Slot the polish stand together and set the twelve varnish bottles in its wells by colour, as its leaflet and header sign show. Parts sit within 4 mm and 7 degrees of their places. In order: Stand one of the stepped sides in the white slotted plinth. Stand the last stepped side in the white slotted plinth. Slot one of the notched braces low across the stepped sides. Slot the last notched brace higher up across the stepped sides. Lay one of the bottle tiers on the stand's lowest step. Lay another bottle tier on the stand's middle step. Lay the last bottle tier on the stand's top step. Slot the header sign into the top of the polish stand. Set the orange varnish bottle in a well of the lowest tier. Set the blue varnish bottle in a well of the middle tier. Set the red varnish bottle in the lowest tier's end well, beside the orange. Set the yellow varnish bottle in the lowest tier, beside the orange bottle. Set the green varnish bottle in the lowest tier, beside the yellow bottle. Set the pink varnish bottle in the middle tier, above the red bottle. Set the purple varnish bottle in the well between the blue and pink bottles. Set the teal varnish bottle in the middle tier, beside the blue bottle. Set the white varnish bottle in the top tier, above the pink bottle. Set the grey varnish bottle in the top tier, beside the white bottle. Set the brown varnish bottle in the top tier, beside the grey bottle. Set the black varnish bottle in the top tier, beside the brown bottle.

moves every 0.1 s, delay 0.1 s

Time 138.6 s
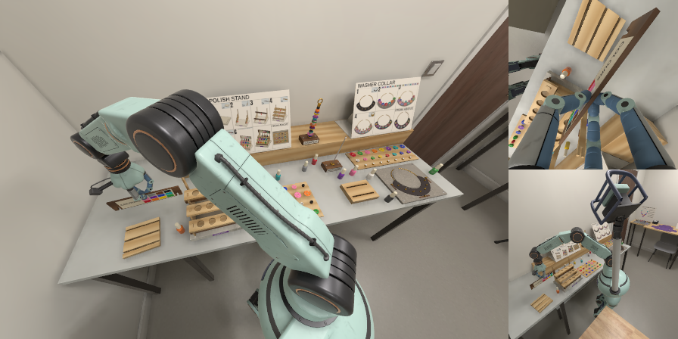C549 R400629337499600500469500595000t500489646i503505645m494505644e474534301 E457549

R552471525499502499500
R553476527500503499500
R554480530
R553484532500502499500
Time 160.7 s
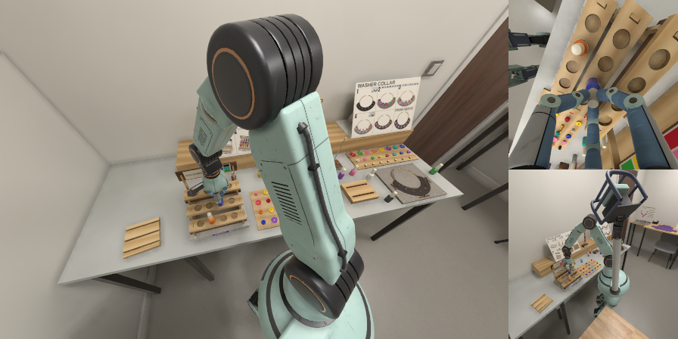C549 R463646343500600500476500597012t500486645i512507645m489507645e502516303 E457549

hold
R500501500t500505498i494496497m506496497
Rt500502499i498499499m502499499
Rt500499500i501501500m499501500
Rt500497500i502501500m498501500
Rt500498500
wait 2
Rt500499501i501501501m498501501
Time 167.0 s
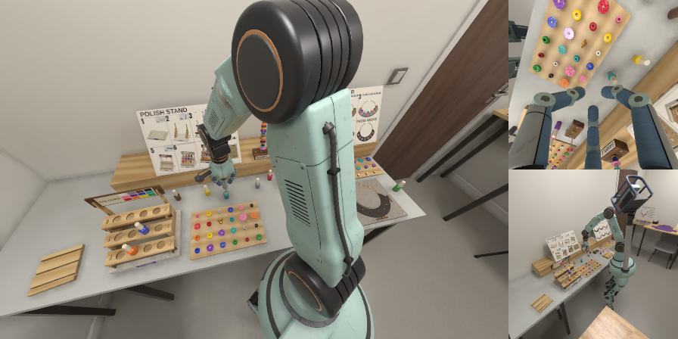C549 R472636352499600500476500597029t500477646i520511647m481511647e510512301 E457549

R542518538503500499500
R541518538504500499500
R542518538505500498500
R542519538506500497500
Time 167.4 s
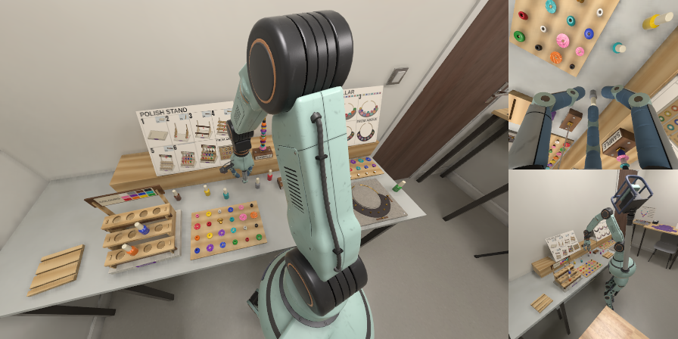C549 R490643368500600502476498597029t500477646i520511647m481511647e513516311 E457549

R542520538506501498500
R540519537505501498500
R539518535504500498500
R535516532503500498500
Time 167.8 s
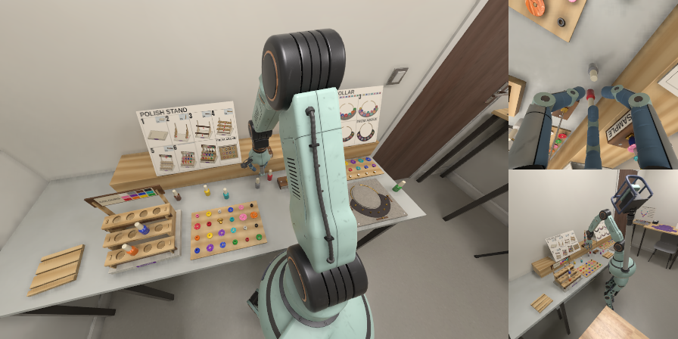C549 R508652384502600509477492597029t500477646i520511647m480511647e517523323 E457549

R527513525502500499500
R518510518
R510510510
R504510504
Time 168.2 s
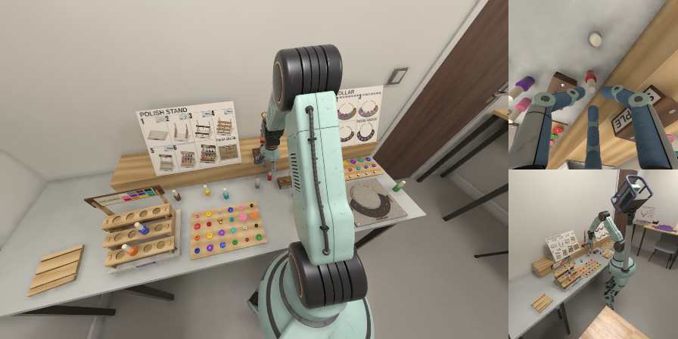C549 R520657396503599511477490597029t500477646i520511647m480511647e522529332 E457549

R501506501
hold
hold
hold
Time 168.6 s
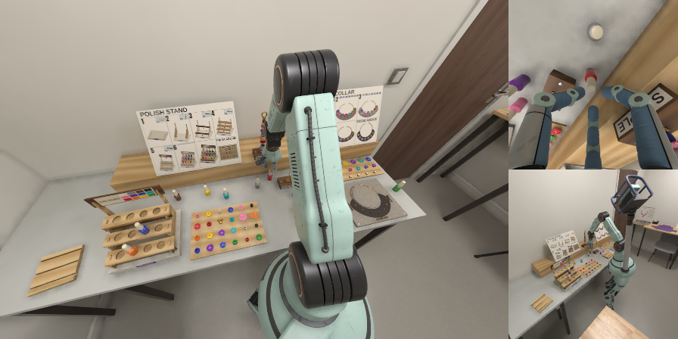C549 R521660397503599511477490597029t500477646i520511647m480511647e523530334 E457549

hold
R500506500
R500512499t500503500i497499500m503499500
R500517500t500503499i495498498m504498498
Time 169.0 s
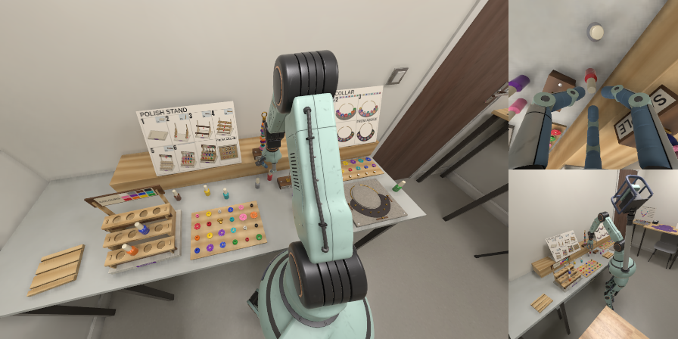C549 R521662397503599511477490597029t500477646i520511647m481511647e522531334 E457549

R500519500t500504500i496498500m504498500
R500517500t500501500i498498499m502498499
R500512500t500504499i494496498m506496498
R500506500t500501500i498499500m501499500
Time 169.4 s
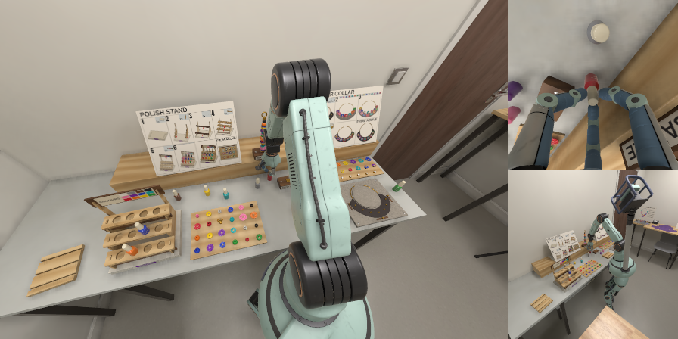C549 R521669396503599511477490597020t500481646i515509646m485509646e522535338 E457549

Rt500504499i495497498m505498498
Rt500499501i501501501m499501501
Rt500503499i496498498m504498498
Rt500506497i492495496m508495496
Rt500507496i491495495m509495495
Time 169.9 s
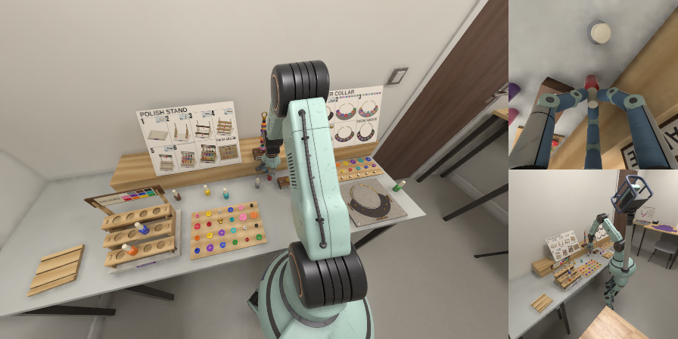C549 R521670396503599511477490597015t500483646i513507645m487508645e522536339 E457549

Rt500507497i491495496m509495496
hold
hold
R500490500i491495495
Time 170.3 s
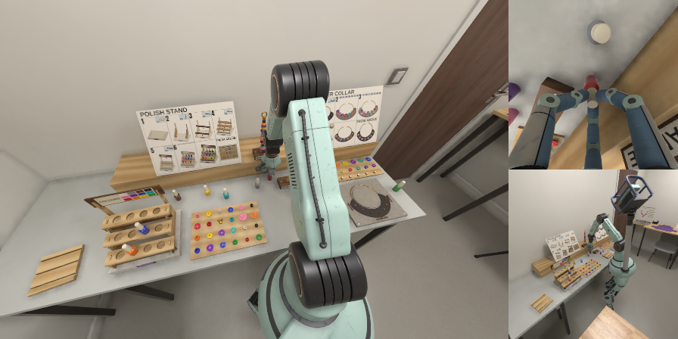C549 R521670396503599511477490597012t500484645i511506645m488507645e522536339 E457549

R498478499500499500500
R490465494500498500500
R481457489500498500500
R470456482500497500500
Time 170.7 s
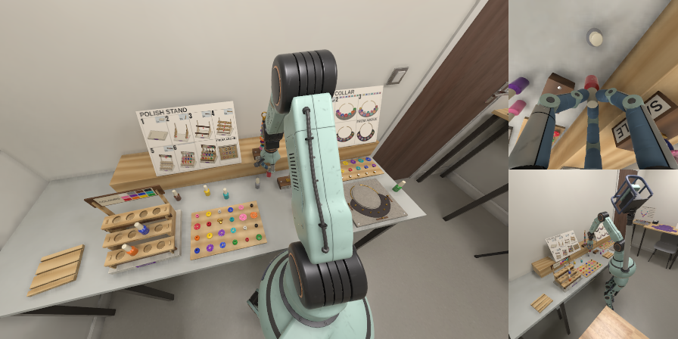C549 R518659395503599512475489596012t500484645i511506645m488506645e521531333 E457549

R461459476499496500500
R455465470499496500500
R452470466499495500500
R452477463499495500500
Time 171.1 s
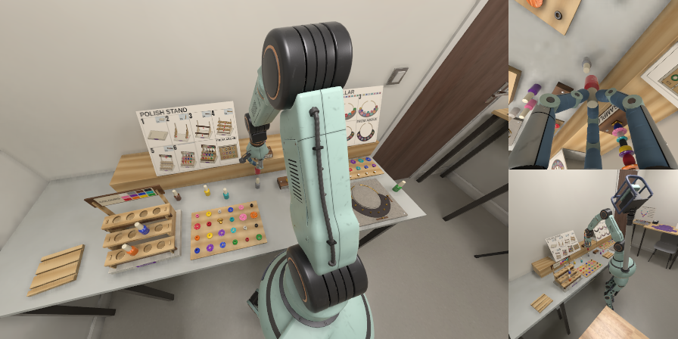C549 R501642384503599512469489595011t500484645i511506645m488506645e517519318 E457549

R451480462499495500500
R451483461498495501500
R450485459498494501500
R450487460499495501500
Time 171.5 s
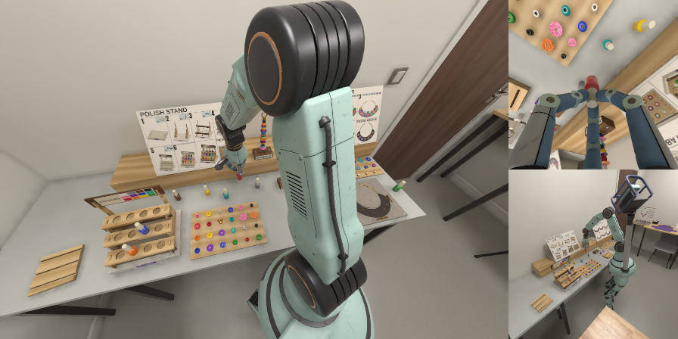C549 R480633368502599511462490592011t500484645i511506645m489507645e512513305 E457549

R450488459499495501500
R450490458499495500500
R451491458499495500500
R449492458499496501500
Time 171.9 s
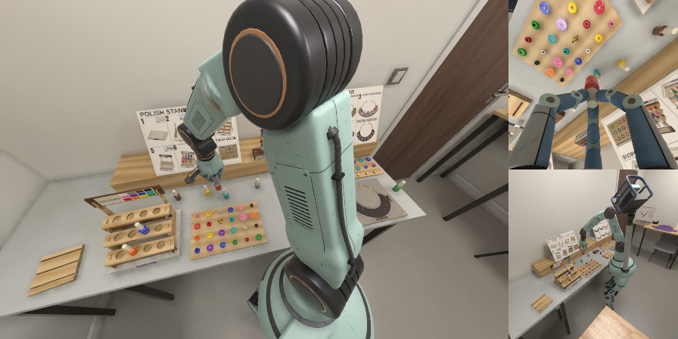C549 R459628350502599512455490589011t500484645i511506645m489507645e508511296 E457549

R449493459498497501500
R450494459498498501500
R450494459499498501500
R448494459
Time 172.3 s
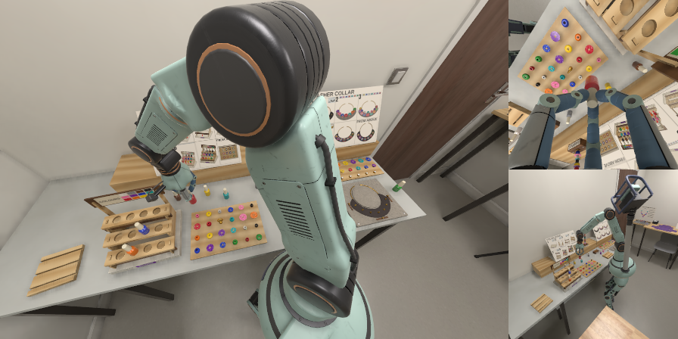C549 R437625332501599511452491587011t500484645i511506645m489506645e501512291 E457549

R447496460
R446497460
R447498461
R447499463
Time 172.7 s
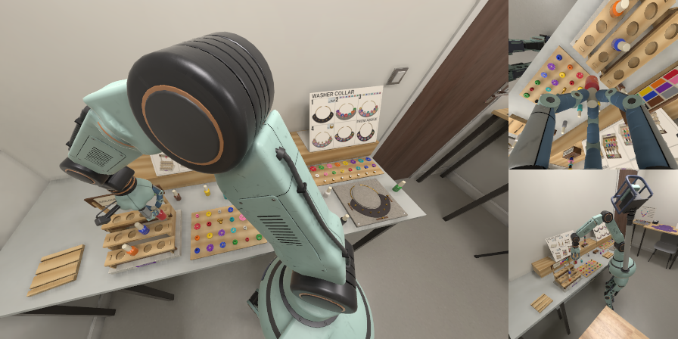C549 R415623315501599511451491587011t500484645i511506645m489506645e490517287 E457549

R445502464
R443507466i492494495m509495495
R445513470
R451525476
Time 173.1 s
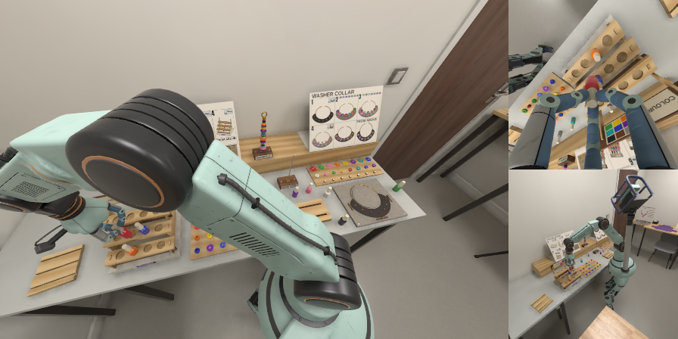C549 R391625300501599511451491587011t500484645i511506645m489506645e473528283 E457549

R458536482
R470544489
R484546495
R494537499
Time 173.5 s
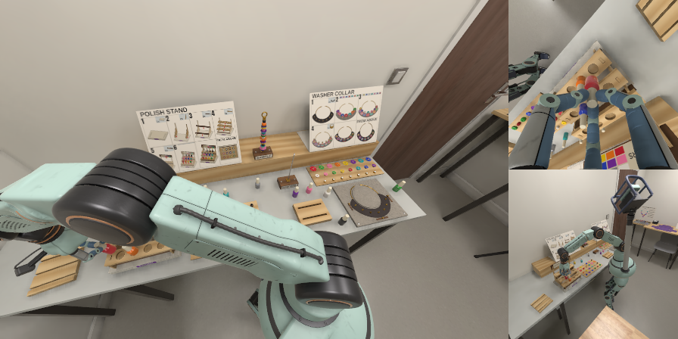C549 R376640293501599511451491587011t500484645i511506645m489506645e458545280 E457549

R498524501
R500512501
hold
hold
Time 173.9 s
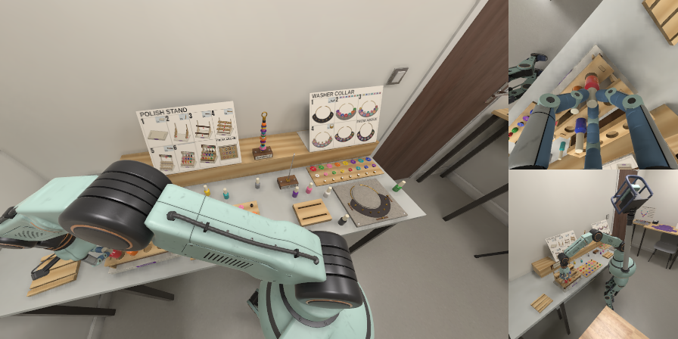C549 R375650293500599511451491587011t500484645i511506645m489506645e454551280 E457549

hold
hold
R500505502498500500500m508494495
R500510503496500500500
R500511502
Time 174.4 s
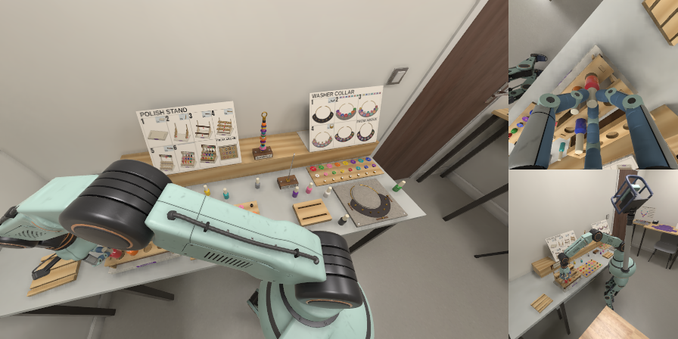C549 R374650293500600510451492587011t500484645i511506645m489506645e454551280 E457549

R500509501
R500507500
R500506500
hold
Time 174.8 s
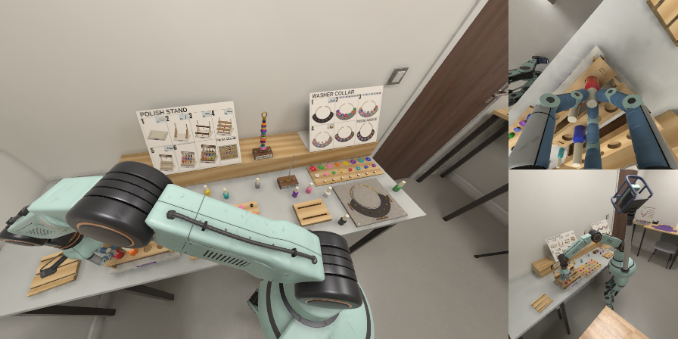C549 R375654293500600507451494587011t500484645i511506645m489506645e453554281 E457549

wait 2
Rt500505498i494496497m506496497
Rt500502499i498499499m502499499
Rt500499500i501501500m499501500
Rt500497500i502501500m498501500
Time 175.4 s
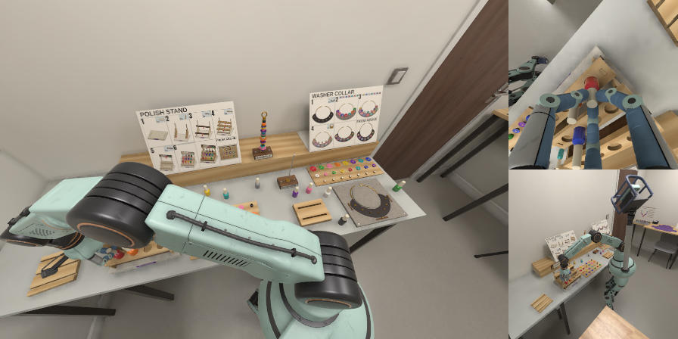C549 R374655293500600507451494587012t500484645i511506645m488506645e452554281 E457549

hold
hold
Rt500501500
Rt500501500i502501500m499501500
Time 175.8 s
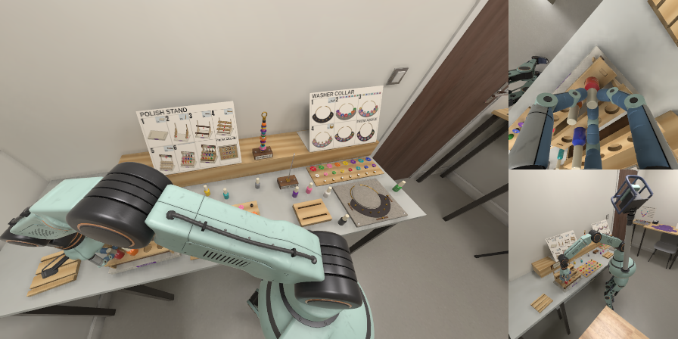C549 R375655293500600507451494587017t500481646i513507645m487507645e453554281 E457549

Rt500499501i503502501m497502501
Ri503502501
Ri503502501m497502501
R500499500t500496500i504502501m496502501
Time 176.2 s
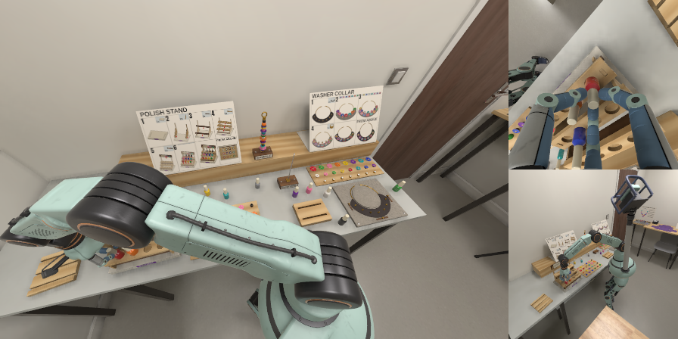C549 R375655293500600507451494587021t500481646i516509646m484509646e452554281 E457549

R500492500
R501484500
R504483501i501501500m499501500
R510486502i501501500
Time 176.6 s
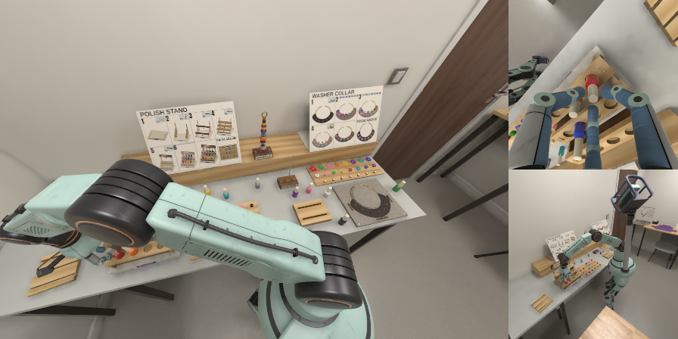C549 R375651293500600507451494587028t500477646i519511646m481511646e454552281 E457549

R522487505
R535487508
R547485513500501500500
R555483517499503500500
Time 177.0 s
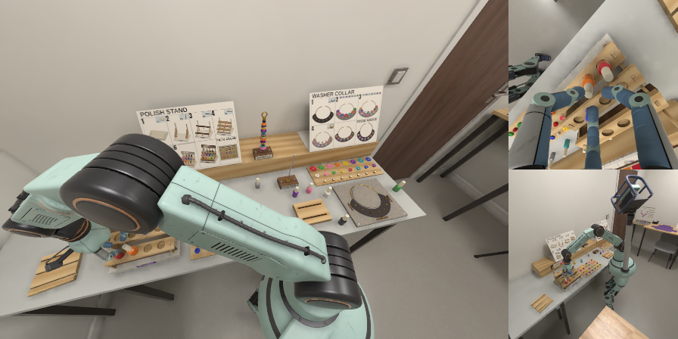C549 R386645296500600507451494587029t500477646i520511646m481511646e460542282 E457549

R558484522499506500500
R558486527499509499500
R556488533498511499500
R552490538498513500500
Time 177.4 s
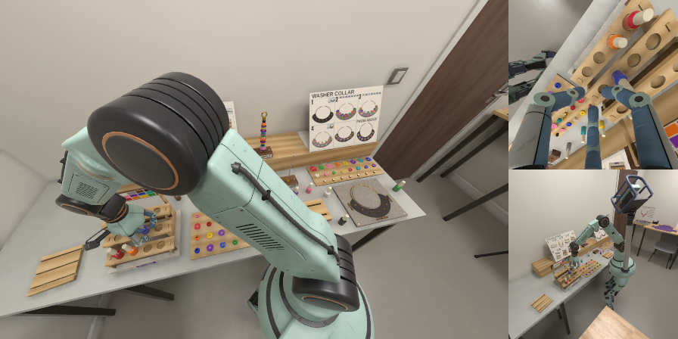C549 R411639306499600506460494591029t500477646i520511646m481511646e477525286 E457549

R545494545498514500500
R540498551498515499500
R532503556499515499500
R525508559499514499500
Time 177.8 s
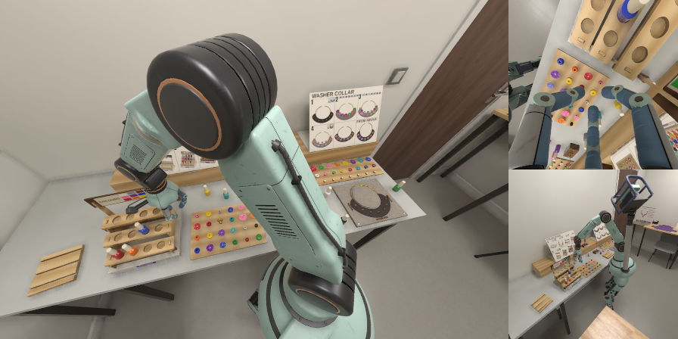C549 R430636326499600502480498598029t500477646i520511646m481511646e490518293 E457549

R519512561499513500500
R513516562499512500500
R509521562499509500500
R506527559500506500500
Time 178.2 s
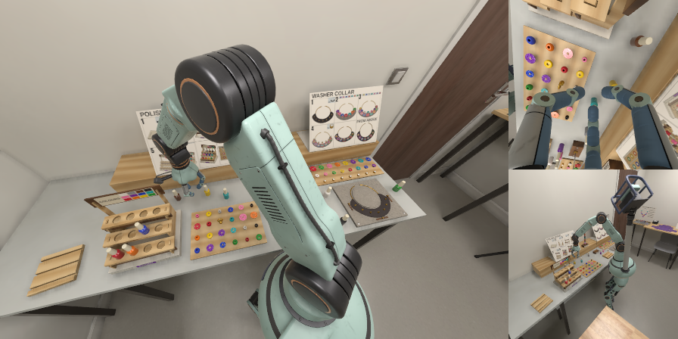C549 R437642352500600500499500600029t500477646i520511646m481511646e490523306 E457549

R504532548501503500500
R502535536
R500530519
R500522507
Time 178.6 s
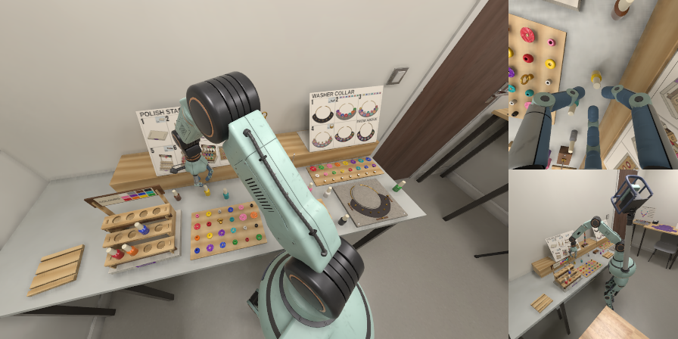C549 R439656371500600499503501600029t500477646i520511646m481511646e486536320 E457549

R499511501
hold
hold
hold
hold
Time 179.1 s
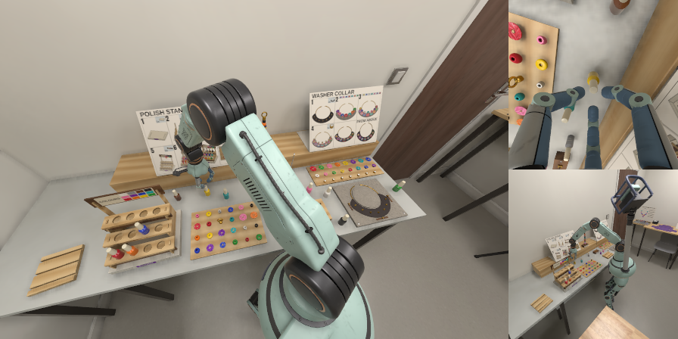C549 R439660372500600500503500600029t500477646i520511646m481511646e484540323 E457549

R500506500
R499513500t500503500i497498500m503498500
R499518501t500503499i496498498m504498498
R499520501t500503500i497498500m503498500
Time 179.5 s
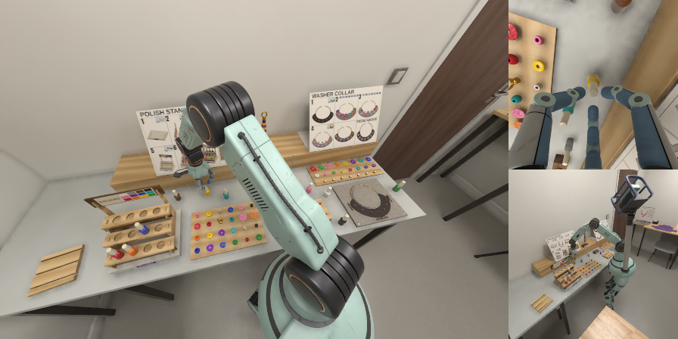C549 R439664372500600500502500600026t500479646i518511646m482510646e483541324 E457549

R500517500t500501500i499499500
R500512500t500503499i495497498m504497498
R500506500t500501500i499500500m501500500
Rt500503499i495497498m505498498
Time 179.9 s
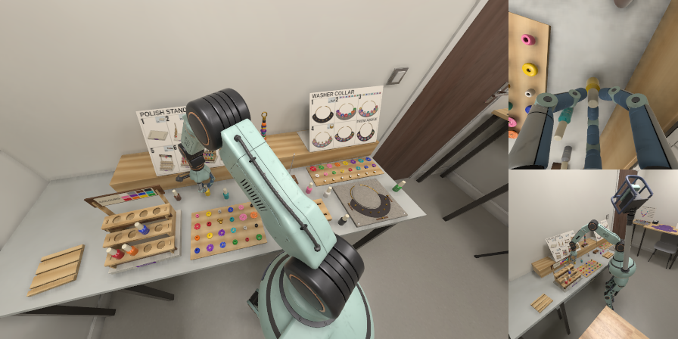C549 R439670372500600500502500600018t500482645i515508645m486508645e481545326 E457549

Rt500499501i501501501m499501501
Rt500503499i496498499m503498499
Rt500502501i499499502m501499502
Rt500503501
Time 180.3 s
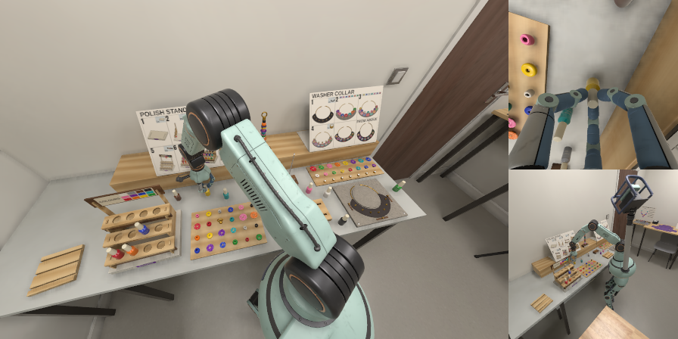C549 R439670372500600500502500600015t500483645i513507645m487508645e481546326 E457549

Rt500498501i501501501m499501501
Rt500502498i496498497m504498497
Rt500505497i492495495m508495495
Ri493496496m507496496
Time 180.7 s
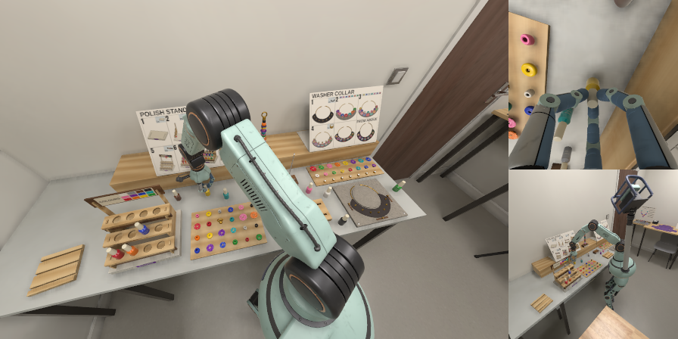C549 R439670372500600500502500600013t500484646i512507646m488507646e481546326 E457549

Rt500505498m507496497
Ri493496497
Rt500505498
Rm507496496
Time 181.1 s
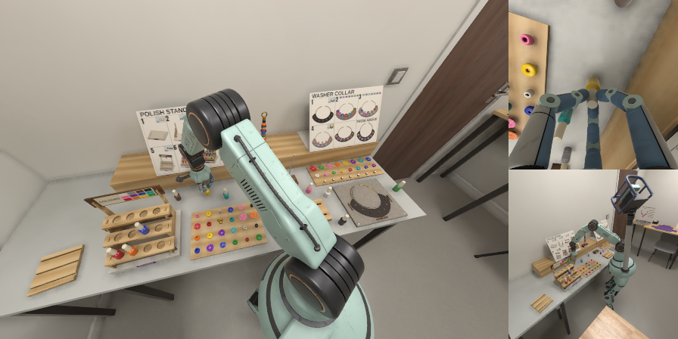C549 R439670372500600500502500600012t500484645i511506645m488507646e481546326 E457549

Rt500506498i493496496
Ri492496496m508496496
R500499500
R501494499t500506497m508495496
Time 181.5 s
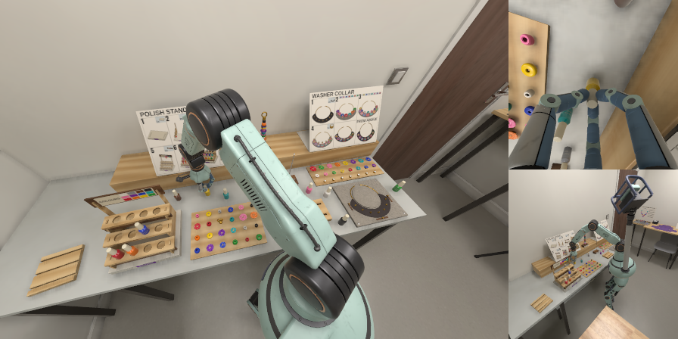C549 R439670372500600500502500600012t500485646i511506646m488507646e481546326 E457549

R502489497i492495495m508495495
R505482490t500507497m509495495
R508476482i491495495
R509468471
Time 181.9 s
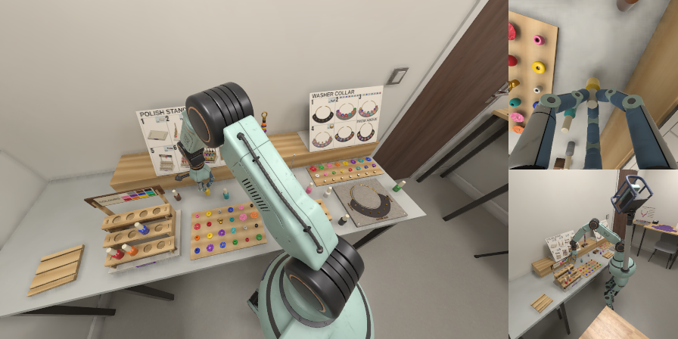C549 R440664369499600500502500600012t500485646i511506645m488507645e483542324 E457549

R508463462m509494495
R503460456
R497461452t500508496
R489465449
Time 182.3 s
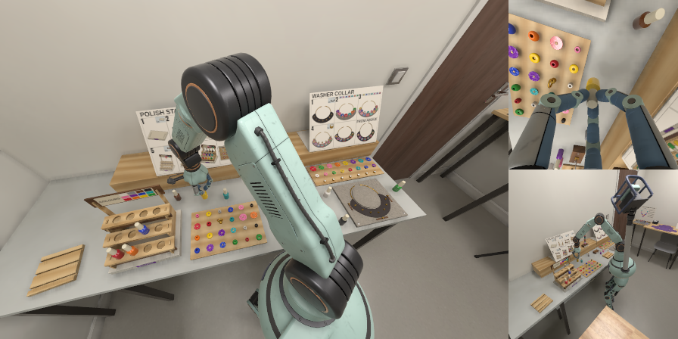C549 R442648352499600501503499600011t500485646i511506645m488507645e489527311 E457549

R481470448499499499500
R473476448
R467482449
R461490451
